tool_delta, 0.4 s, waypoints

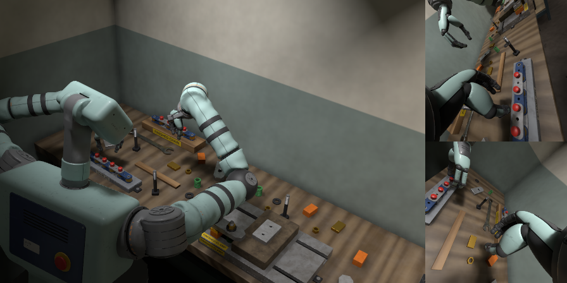R -84 772 1220, 0 100 0, -46 0 89, 22, tips 13 22 104, 18 57 105, 3 57 105. L -315 849 1232, -1 100 -1, -100 -1 -2, 38, tips 13 -14 104, 18 -64 105, 3 -64 105. Base. Camera 942, 2 55 84, 100 -4 0

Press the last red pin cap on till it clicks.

R502498498499499500501t500500501i500500500m500500500 L546536444500500502522t500511500i499489500m500489500 B499500500
